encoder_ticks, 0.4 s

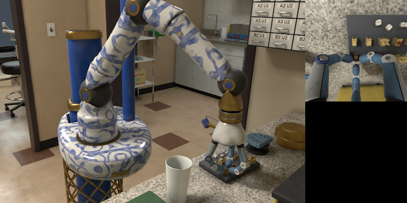R joints -38 28 1 102 -3 47 -33, 438 292 30, 7 1 -100, 28 96 3, 18, tips 0 -18 132, 15 8 132, -15 8 133. Torso joints 518. Base. Camera 995 -148 463, -88 34 -32, 35 94 1
1617,2366,2059,3204,2014,2584,1672,18,0,-18,132,15,8,132,-15,8,133,518,0,0,2048

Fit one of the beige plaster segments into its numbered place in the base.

1617,2370,2059,3206,2014,2578,1672,16,0,-14,132,13,7,132,-13,7,133,518,0,0,2048
